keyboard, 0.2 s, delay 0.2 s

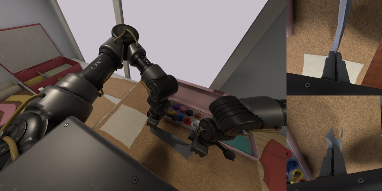R 237 507 137, 1 100 3, -53 3 -85, 2. L 65 507 245, 2 100 2, -53 3 -85, 2. Base. Head 30 47. Camera 1464, 0 73 68, 100 0 0

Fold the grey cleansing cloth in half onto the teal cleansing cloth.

R> x2 L> x2
